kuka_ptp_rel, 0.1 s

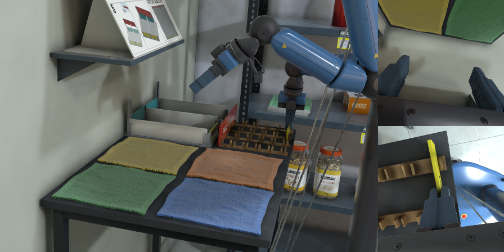R joints 10 -39 118 -10 -78 -98, 182 -272 865, 0 -17 -98, -100 -1 0, 4. L joints 12 -27 144 9 -72 -11, 403 250 1097, 71 0 -71, 0 100 1, 94. Torso joints 822. Base. Camera 83 1574 1395, 24 -92 -30, -96 -27 6

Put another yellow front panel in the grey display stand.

R: PTP_REL {A1 0.00, A2 -0.16, A3 0.67, A4 0.02, A5 -0.51, A6 -0.09}
R: GRIP(2.8)
